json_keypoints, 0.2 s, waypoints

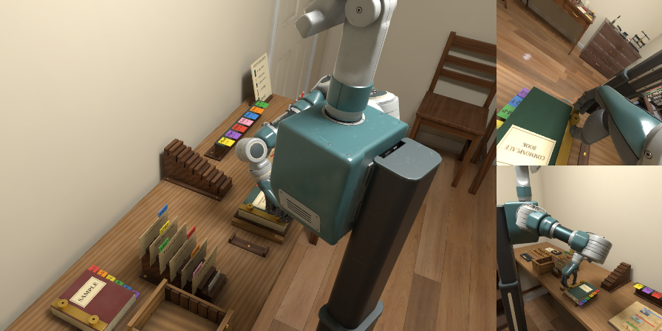R 249 -131 83, 1 -1 -100, -97 -26 0, 30, tips 15 24 124, 24 70 125, 6 70 125, -10 41 66, -21 39 60. Base. Camera -296 642 955, 53 -60 -60, -70 -71 9
{"arm": {"points": [248.4, -130.1, 203.0, 273.4, -124.5, 83.1, 224.8, -137.7, 82.9], "thumb": [14.7, 24.4, 124.1], "index": [24.0, 69.8, 125.3], "middle": [5.9, 69.6, 125.1], "ring": [-9.8, 40.7, 65.5], "little": [-21.5, 38.7, 59.9]}, "base": [0.0, 0.0, 0.000]}

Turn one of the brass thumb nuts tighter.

{"arm": {"points": [256.3, -127.7, 217.2, 281.2, -118.9, 97.3, 232.7, -138.0, 97.1], "thumb": [14.7, 23.2, 124.1], "index": [24.0, 70.8, 125.3], "middle": [5.8, 70.5, 125.1], "ring": [-9.8, 40.8, 65.6], "little": [-21.3, 38.6, 59.9]}, "base": [-0.1, 0.0, 0.000]}
